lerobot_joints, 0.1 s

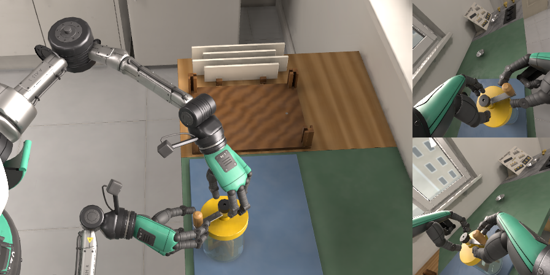R joints 42 0 -71 108 -44 -96 146, 489 124 175, 81 51 -29, 53 -85 -2, 34, tips 15 22 124, 24 71 125, 6 72 125, -10 40 66, -21 39 60. L joints 123 56 -113 101 111 -48 -15, 553 158 183, 0 -1 -100, -60 80 -1, 43, tips 15 -18 124, 24 -75 126, 6 -76 125, -10 -40 64, -21 -39 59. Torso joints 194. Base. Camera 469 -512 1146, 4 67 -74, 100 -7 -1
{"right_j1.pos": 42.2, "right_j2.pos": -0.2, "right_j3.pos": -71.3, "right_j4.pos": 108.0, "right_j5.pos": -44.2, "right_j6.pos": -96.1, "right_j7.pos": 145.9, "right_grip.pos": 36, "right_thumb_x.pos": 15.1, "right_thumb_y.pos": 22.2, "right_thumb_z.pos": 124.4, "right_index_x.pos": 23.5, "right_index_y.pos": 71.4, "right_index_z.pos": 125.1, "right_middle_x.pos": 6.0, "right_middle_y.pos": 71.6, "right_middle_z.pos": 125.1, "right_ring_x.pos": -9.7, "right_ring_y.pos": 40.2, "right_ring_z.pos": 66.2, "right_little_x.pos": -21.2, "right_little_y.pos": 39.1, "right_little_z.pos": 59.6, "left_j1.pos": 122.9, "left_j2.pos": 56.1, "left_j3.pos": -112.6, "left_j4.pos": 101.0, "left_j5.pos": 110.8, "left_j6.pos": -47.5, "left_j7.pos": -15.2, "left_grip.pos": 44, "left_thumb_x.pos": 14.6, "left_thumb_y.pos": -18.2, "left_thumb_z.pos": 124.4, "left_index_x.pos": 23.7, "left_index_y.pos": -75.3, "left_index_z.pos": 125.6, "left_middle_x.pos": 5.8, "left_middle_y.pos": -76.3, "left_middle_z.pos": 125.2, "left_ring_x.pos": -9.9, "left_ring_y.pos": -40.0, "left_ring_z.pos": 64.3, "left_little_x.pos": -21.3, "left_little_y.pos": -39.1, "left_little_z.pos": 58.8, "t1.pos": 193.8, "forward.pos": 0.0, "left.pos": 0.0, "turn_left.pos": 0.0}

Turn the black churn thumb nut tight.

{"right_j1.pos": 43.3, "right_j2.pos": -1.7, "right_j3.pos": -72.1, "right_j4.pos": 106.0, "right_j5.pos": -44.6, "right_j6.pos": -98.4, "right_j7.pos": 147.2, "right_grip.pos": 36, "right_thumb_x.pos": 15.2, "right_thumb_y.pos": 21.9, "right_thumb_z.pos": 124.4, "right_index_x.pos": 23.5, "right_index_y.pos": 71.6, "right_index_z.pos": 125.1, "right_middle_x.pos": 6.0, "right_middle_y.pos": 71.7, "right_middle_z.pos": 124.9, "right_ring_x.pos": -9.5, "right_ring_y.pos": 40.3, "right_ring_z.pos": 66.5, "right_little_x.pos": -20.9, "right_little_y.pos": 39.1, "right_little_z.pos": 60.1, "left_j1.pos": 131.0, "left_j2.pos": 55.5, "left_j3.pos": -120.8, "left_j4.pos": 108.9, "left_j5.pos": 91.3, "left_j6.pos": -44.2, "left_j7.pos": 22.2, "left_grip.pos": 44, "left_thumb_x.pos": 14.0, "left_thumb_y.pos": -18.3, "left_thumb_z.pos": 124.4, "left_index_x.pos": 24.2, "left_index_y.pos": -75.4, "left_index_z.pos": 125.6, "left_middle_x.pos": 5.8, "left_middle_y.pos": -76.6, "left_middle_z.pos": 125.6, "left_ring_x.pos": -10.2, "left_ring_y.pos": -40.3, "left_ring_z.pos": 65.9, "left_little_x.pos": -21.0, "left_little_y.pos": -38.9, "left_little_z.pos": 59.5, "t1.pos": 193.6, "forward.pos": 0.0, "left.pos": 0.0, "turn_left.pos": 0.0}
